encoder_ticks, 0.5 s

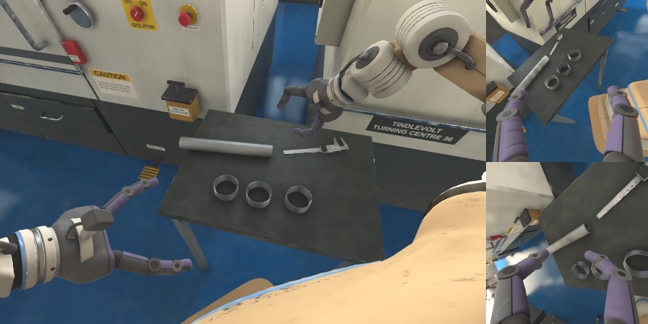R joints 34 69 -20 129 -79 -22 -65, 412 -354 949, 57 19 -80, -77 -21 -60, 57, tips 0 -37 146, 0 37 146. L joints 61 31 -57 139 -68 -21 172, 278 -3 991, 14 -77 -62, -97 1 -23, 126, tips 0 75 146, 0 -74 147. Torso joints 494. Camera 85 -38 1355, 52 -29 -80, -49 -87 0
2436,2831,1820,3516,1154,1798,1310,57,0,-37,146,0,37,146,2739,2402,1395,3632,1274,1810,4008,126,0,75,146,0,-74,147,494

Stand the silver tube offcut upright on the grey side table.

2373,2778,1803,3430,1214,1753,1436,57,0,-37,146,0,37,146,2739,2402,1395,3632,1274,1810,4008,126,0,75,146,0,-74,147,494
